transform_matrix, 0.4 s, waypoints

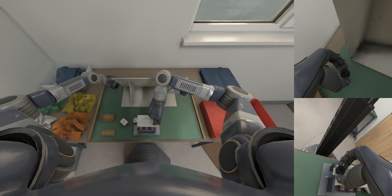R 295 -62 942, -2 -4 -100, -95 31 1, 18, tips 15 31 124, 24 66 125, 6 64 125, -10 43 56, -22 42 51. L 591 245 857, 4 -3 -100, -84 55 -5, 18, tips 15 -29 124, 24 -63 125, 6 -62 125, -9 -40 61, -20 -40 55. Base. Head 0 58. Camera 103 1 1472, 53 0 -85, 0 -100 0
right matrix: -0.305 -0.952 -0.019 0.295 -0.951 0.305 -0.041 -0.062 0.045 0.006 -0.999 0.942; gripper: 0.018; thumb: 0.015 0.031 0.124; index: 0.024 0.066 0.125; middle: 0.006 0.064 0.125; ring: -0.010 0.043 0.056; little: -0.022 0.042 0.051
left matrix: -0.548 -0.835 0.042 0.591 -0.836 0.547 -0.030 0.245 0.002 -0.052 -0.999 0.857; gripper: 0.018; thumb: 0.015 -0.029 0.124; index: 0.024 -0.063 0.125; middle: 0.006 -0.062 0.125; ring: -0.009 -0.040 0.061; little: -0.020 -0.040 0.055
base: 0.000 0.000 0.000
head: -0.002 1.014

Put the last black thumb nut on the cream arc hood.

right matrix: -0.305 -0.952 -0.017 0.295 -0.951 0.306 -0.041 -0.062 0.044 0.004 -0.999 0.941; gripper: 0.004; thumb: 0.016 0.040 0.122; index: 0.023 0.058 0.123; middle: 0.006 0.060 0.124; ring: -0.010 0.042 0.056; little: -0.021 0.042 0.051
left matrix: -0.730 -0.683 0.039 0.524 -0.684 0.729 -0.041 0.256 -0.001 -0.056 -0.998 0.932; gripper: 0.004; thumb: 0.017 -0.041 0.121; index: 0.023 -0.057 0.123; middle: 0.006 -0.057 0.123; ring: -0.010 -0.041 0.057; little: -0.021 -0.040 0.053
